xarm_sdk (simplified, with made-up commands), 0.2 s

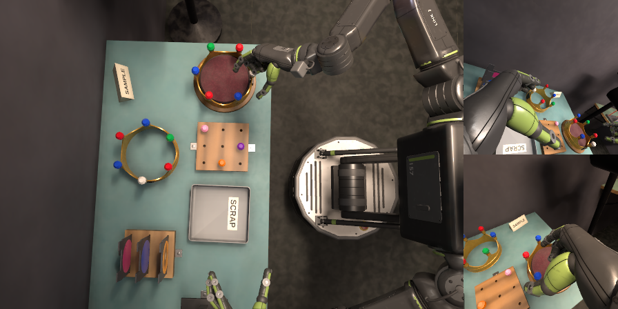R 530 -258 235, 49 43 -76, 66 -75 0, 49, tips 15 3 125, 15 91 126, 6 44 74, -10 40 66, -21 39 60. L 549 192 323, 7 -95 -30, -100 -7 -1, 96, tips 15 12 123, 21 -106 124, 4 -106 125, -13 -107 122, -28 -104 102. Camera 568 6 1053, 0 -10 -100, -100 -1 0
right.set_servo_cartesian([529.6, -258.1, 234.9, 179.8, -40.3, 41.6])
right.set_gripper_position(438)
right.move_thumb(15.0, 2.8, 124.7)
right.move_index(15.3, 90.7, 125.5)
right.move_middle(6.3, 43.8, 74.4)
right.move_ring(-9.9, 40.3, 65.7)
right.move_little(-21.5, 39.5, 59.6)
left.set_servo_cartesian([548.9, 191.6, 323.4, -178.0, -72.8, -87.8])
left.set_gripper_position(850)
left.move_thumb(15.0, 12.0, 123.1)
left.move_index(21.1, -105.6, 124.2)
left.move_middle(3.9, -106.2, 125.3)
left.move_ring(-12.6, -106.9, 121.5)
left.move_little(-28.2, -104.4, 102.2)

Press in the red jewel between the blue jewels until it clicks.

right.set_servo_cartesian([527.1, -257.7, 236.1, 180.0, -40.2, 41.6])
right.set_gripper_position(435)
right.move_thumb(15.0, 2.6, 124.3)
right.move_index(15.3, 90.4, 125.5)
right.move_middle(6.3, 43.8, 74.5)
right.move_ring(-9.8, 40.3, 65.4)
right.move_little(-21.4, 39.1, 59.3)
left.set_servo_cartesian([549.0, 191.8, 324.0, -178.2, -72.8, -87.6])
